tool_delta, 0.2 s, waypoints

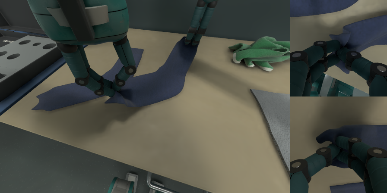R 147 140 325, 0 100 0, -30 0 -95, 0, tips 0 -7 146, 12 4 147, -12 3 147. L -66 144 131, -2 100 -2, 97 2 24, 0, tips 0 7 145, 12 -6 146, -12 -5 146. Base. Head 15 54. Camera 373, 0 81 59, 100 0 0

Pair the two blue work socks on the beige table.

R466519492500501497500t500523487i500482491m500482491 L492466494506493494500t500478488i500517491m500518491 E500500
